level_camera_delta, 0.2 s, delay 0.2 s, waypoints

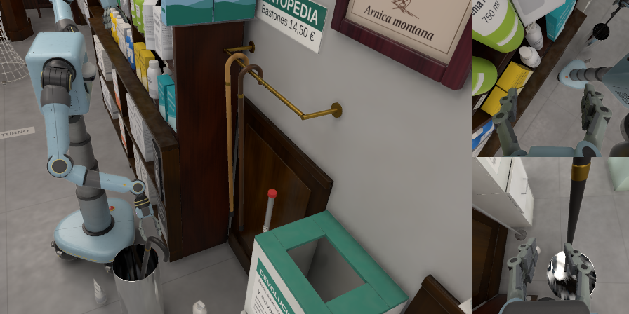R -287 1281 1069, 33 78 -53, -88 4 -48, 50. L -590 663 1981, 31 93 -19, -52 0 -85, 104. Camera 2070, 4 61 79, 100 -7 0

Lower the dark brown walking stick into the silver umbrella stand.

R556432559499488496499 L499500500
